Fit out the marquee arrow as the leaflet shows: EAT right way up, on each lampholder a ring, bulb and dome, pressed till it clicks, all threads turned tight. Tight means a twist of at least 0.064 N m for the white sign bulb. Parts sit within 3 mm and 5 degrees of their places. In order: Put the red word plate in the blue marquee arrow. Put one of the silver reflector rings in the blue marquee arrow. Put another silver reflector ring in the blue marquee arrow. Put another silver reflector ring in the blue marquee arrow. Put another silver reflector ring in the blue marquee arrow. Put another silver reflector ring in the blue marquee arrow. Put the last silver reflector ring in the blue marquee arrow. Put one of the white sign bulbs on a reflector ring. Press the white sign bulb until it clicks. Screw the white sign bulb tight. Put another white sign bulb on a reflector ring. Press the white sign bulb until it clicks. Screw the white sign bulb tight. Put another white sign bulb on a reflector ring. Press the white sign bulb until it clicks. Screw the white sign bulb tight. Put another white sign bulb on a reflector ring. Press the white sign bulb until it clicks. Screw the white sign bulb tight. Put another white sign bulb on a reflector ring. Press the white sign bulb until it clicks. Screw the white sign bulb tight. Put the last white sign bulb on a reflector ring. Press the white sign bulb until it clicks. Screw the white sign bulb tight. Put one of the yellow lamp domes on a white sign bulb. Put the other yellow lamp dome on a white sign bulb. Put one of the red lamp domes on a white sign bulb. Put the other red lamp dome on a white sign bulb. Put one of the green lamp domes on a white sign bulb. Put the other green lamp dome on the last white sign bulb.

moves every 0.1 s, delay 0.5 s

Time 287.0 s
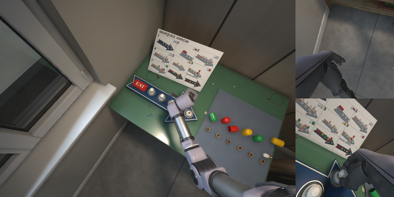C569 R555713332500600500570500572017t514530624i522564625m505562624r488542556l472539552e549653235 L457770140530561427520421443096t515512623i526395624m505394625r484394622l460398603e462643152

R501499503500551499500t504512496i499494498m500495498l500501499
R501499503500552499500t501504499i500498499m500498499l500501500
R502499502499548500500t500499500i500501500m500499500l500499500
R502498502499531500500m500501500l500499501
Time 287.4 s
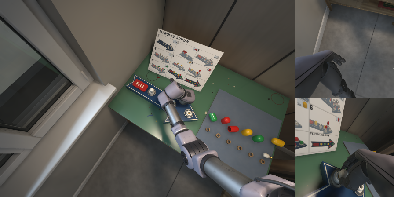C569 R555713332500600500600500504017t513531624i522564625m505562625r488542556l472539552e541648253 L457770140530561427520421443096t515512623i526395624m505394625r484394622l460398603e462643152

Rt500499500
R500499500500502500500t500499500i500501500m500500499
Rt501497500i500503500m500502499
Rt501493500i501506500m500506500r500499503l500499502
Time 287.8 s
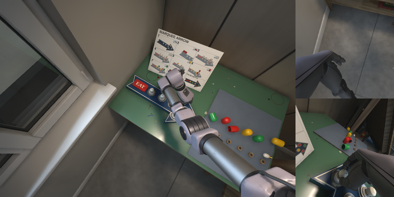C569 R555713333501600500575500434018t513531624i522565625m505563625r488542556l472540551e540635275 L456770141530561427520421442096t515512623i526395624m505394625r484394622l460398603e462643152

Rt501494500m500507500r500499505l500499504
Rt501496500i500503500m500504500r500498506l500499505
R500501500500497501500m500501500r500499506l500499505
R500501501500478501500
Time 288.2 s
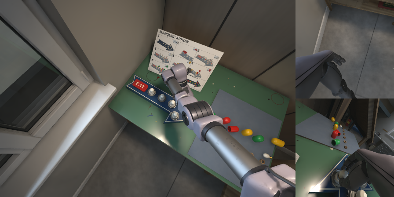C569 R555713333501600500554499416021t513529624i522566625m505565625r488542556l472539552e541628283 L456770140530561427520421443096t515512623i526395624m505394625r484394622l460398603e462643152

R500501500500458500500r500500503l500500502
R498501497500448499500
R499501498501446499500
R500500500501445500500
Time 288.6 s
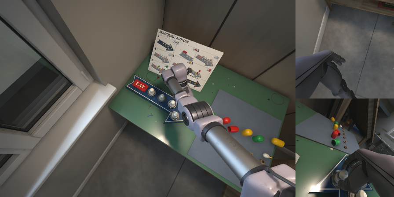C569 R555713333501600500554499416034t514523624i523571625m505572625r489541561l473538556e541628283 L457770141530561427520421442096t515512623i526395624m505394625r484394622l460398603e462643152

R500500499500445500500
R500500499501445499500
R500500499501445499500
R500500499501445500500
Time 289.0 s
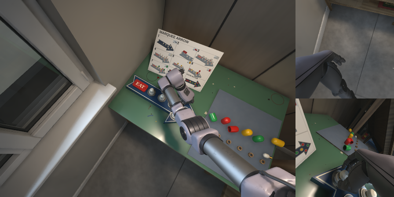C569 R555713333500600499589500454034t514522624i523571625m505571625r489540566l473538559e540639269 L456770140530561427520421443096t515512623i526395624m505394625r484394622l460398603e462643152

R500500499501446501500
R501499499501445501500
R501499500501445500500
R501499500501445501500
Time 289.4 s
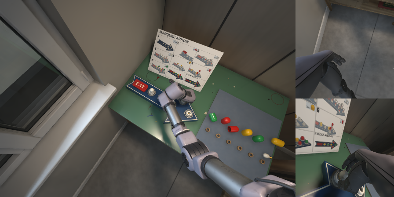C569 R555713333500600499595500531034t514522624i523571625m505571625r489540566l473538559e543650246 L456770141530561427520421442096t515512623i526395624m505394625r484394622l460398603e462643152

R501499500501446501500
R501499500501446501500
R501499501500445501500
R500499501500446502500
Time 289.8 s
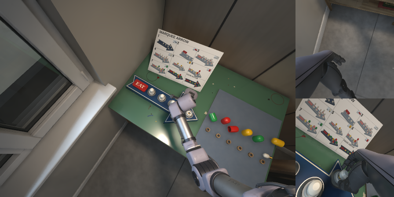C569 R555713332500600499543501590034t515522624i523571625m505571625r489540566l473538559e554654231 L456770141530561427520421443096t515512623i526395624m505394625r484394622l460398603e462643152

R500498501500445502500
R501498500499446501500
R501499501499445501500
R500499502499445502500
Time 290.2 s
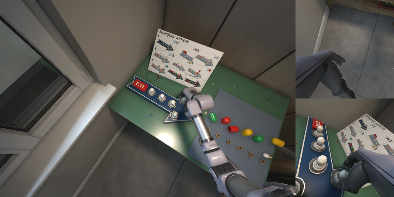C569 R555713332501600500464501593034t515522624i523571625m505571625r489540566l473538559e572653231 L457770141530561427520421443096t515512623i526395624m505394625r484394622l460398603e462643152

R500498501499445501500t500501500i500499500m500499500
R500499501499446500500t500504500i500496500m500496500
R500499501499447500500t500508500i499492500m500492500
R499498501498459500500t500510500i499490500m500490500
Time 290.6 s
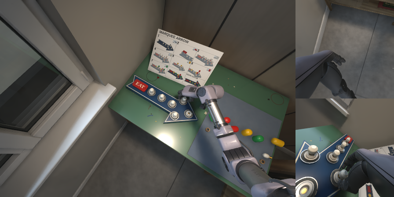C569 R555713332501600500408501540034t515522624i523571625m505571625r489540566l473538559e582648246 L457770141530561427520421442096t515512623i526395624m505394625r484394622l460398603e462643152

R499498500498474499500t501505499i500498499m500498499
R500499499499480499500t502511497i500495498m500497498r500500497l500500498
R501499500500482499500t503520492i499491496m500494496
R500499500500482500500t503522492i499490497m500492496r500500497l500500497
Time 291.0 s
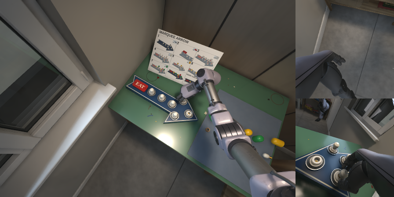C569 R556714333500600501408501461031t515524624i523570625m505570625r489540566l473538559e572640270 L457770141530561427520421442096t515512623i526395624m505394625r484394622l460398603e462643152

R500499500499485500500t502522492i499487496m500489496r500500497e484471523
R500499500499498499500l500500498e497494505
R500499500500511499500t503522492r500500497l500500498e511519483
R500499499500518500500r500501497l500500498
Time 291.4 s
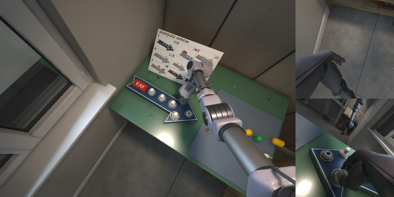C569 R555713333499600500435500424019t515530624i522565625m505564624r489540565l473538559e560630284 L456770141530561427520421442096t515512623i526395624m505394625r484394622l460398603e462643152

R500499500500520500500i499488497l500501498
R500499500500519500500t503523491i499489497r500501497l500501498
R500500500500525500500
R500500500500538501500r500501498l500501498
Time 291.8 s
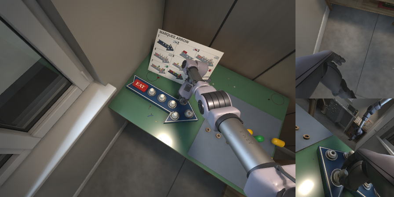C569 R555713333500600499449499414017t515532623i522565625m505563624r489540561l473538556e556623290 L456770141530561427520421442096t515512623i526395624m505394625r484394622l460398603e462643152

R500500499501550501500
R500500499501554500500
R499500500500555501500
R499500500501554501500
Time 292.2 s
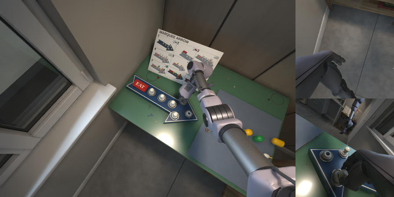C569 R555713333500600500428500430017t514531623i522564625m505563624r488541558l473539553e563632281 L457770141530561427520421442096t515512623i526395624m505394625r484394622l460398603e462644152

R499500500501555501500
R498500500501556500500
R498500501501555500500
R499500501502555500500
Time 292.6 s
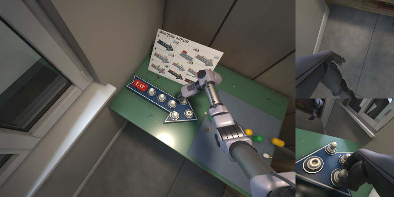C569 R555713332501600500400501490017t514532623i522564625m505563624r488542556l472539551e577643262 L457770141530561427520421443096t515512623i526395624m505394625r484394622l460398603e462643152

R499500501501555499500
R499500502501555499500
R499500502501554498500
R499499502500555498500
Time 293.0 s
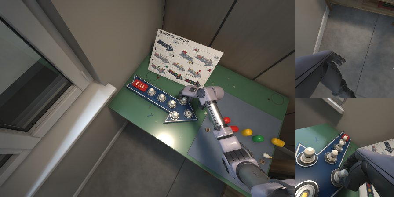C569 R555713332500600499424501565017t514531623i522564625m505563624r488542556l472539551e581650240 L457770141530561427520421443096t515512623i526395624m505394625r484394622l460398603e462643152

R499500503500553498500
R499500503500554498500t505523491r500501500l500501499
R500499502500555498500
R501499502500556498500
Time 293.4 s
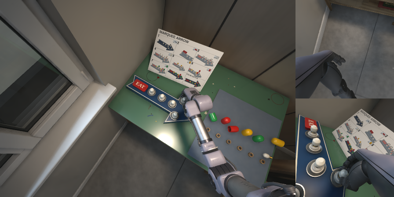C569 R555713332498600499495501600017t514531623i522564625m505563624r488542556l472539551e566654229 L456770141530561427520421443096t515512623i526395624m505394625r484394622l460398603e462643152

R501499502499555499500t510523491m500490496
R500499502499555499500
R500498503499548499500t509514496i499494498m500496498
R500497505499534499500t502501500i500498499m500501500
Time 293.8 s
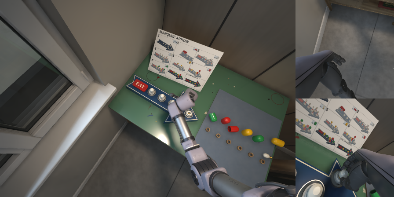C569 R555714333499600500569501573016t511531623i522563625m505563624r488543556l472540551e550654234 L456770140530561427520421443096t515512623i526395624m505394625r484394622l460398603e462643152

R501497506499518499500t501497501i500499500m500504501
Ri500500499m500504501
Rt502498501i500501500
Rt501499500m500501500
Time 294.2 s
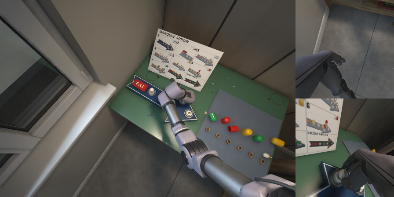C569 R555714332499600501600501500013t507533622i522563625m505560623r488543556l472540550e541648253 L457770140530561427520421443096t515512623i526395624m505394625r484394622l460398603e462643152

Rt501496499i500504500m500504500
R500499501500500500500t505492500i501505500m500508500r500498504l500498504
Rt507492501m500508501r500499505l500499504
Rt505496502i500503501m500504502r500499505l500499505
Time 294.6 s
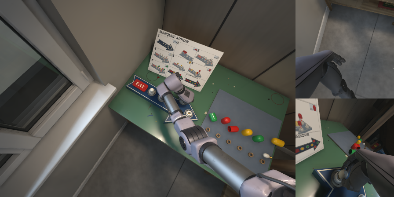C569 R555713333500600500595500467018t507530623i522564625m505563624r488543556l472540550e540643263 L456770141530561427520421442096t515512623i526395624m505394625r484394622l460398603e462643152

R500498499t503499501r500499505l500499505
R500490500r500499505
R502483498499499500500t501501500r500499504l500499503
R508477494499497501500
